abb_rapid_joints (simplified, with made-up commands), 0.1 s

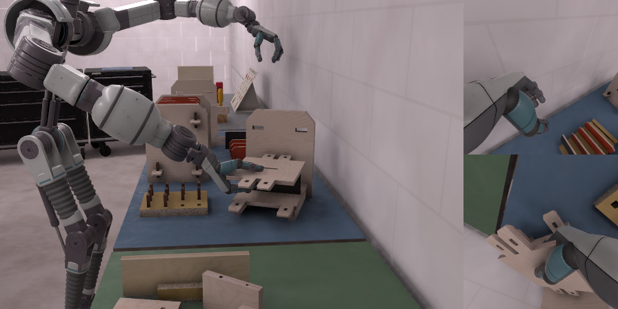R joints 85 64 -104 80 10 -1 -99, 846 -503 136, 97 24 8, 7 8 -99, 7, tips 21 44 153, 33 70 154, 8 71 154. L joints 129 60 -122 85 117 -38 22, 812 356 415, -1 -47 -88, -100 2 -1, 42, tips 21 -27 153, 34 -89 154, 9 -89 154. Torso joints 542. Base. Camera 960 -1846 565, -14 95 -26, 99 14 -1
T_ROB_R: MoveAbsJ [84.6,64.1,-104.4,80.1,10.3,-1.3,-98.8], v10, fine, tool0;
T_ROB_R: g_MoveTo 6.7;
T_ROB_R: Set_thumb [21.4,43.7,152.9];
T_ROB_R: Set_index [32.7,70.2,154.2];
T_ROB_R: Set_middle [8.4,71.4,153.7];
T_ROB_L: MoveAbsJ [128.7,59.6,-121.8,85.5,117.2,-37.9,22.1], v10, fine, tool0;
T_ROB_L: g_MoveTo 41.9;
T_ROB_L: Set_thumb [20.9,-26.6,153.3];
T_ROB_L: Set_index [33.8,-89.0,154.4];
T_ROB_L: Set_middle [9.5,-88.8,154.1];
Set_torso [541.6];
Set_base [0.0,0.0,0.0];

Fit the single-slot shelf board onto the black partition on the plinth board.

T_ROB_R: MoveAbsJ [84.0,63.2,-103.4,81.5,10.0,-3.4,-98.6], v150, fine, tool0;
T_ROB_R: g_MoveTo 0.0;
T_ROB_R: Set_thumb [25.8,68.6,143.8];
T_ROB_R: Set_index [31.0,59.2,150.2];
T_ROB_R: Set_middle [7.5,56.9,146.4];
T_ROB_L: MoveAbsJ [128.6,59.7,-121.7,85.4,117.4,-37.9,21.8], v20, fine, tool0;
T_ROB_L: g_MoveTo 42.2;
T_ROB_L: Set_thumb [21.1,-26.6,153.3];
T_ROB_L: Set_middle [9.7,-88.6,154.8];
Set_base [0.0,-0.1,0.0];
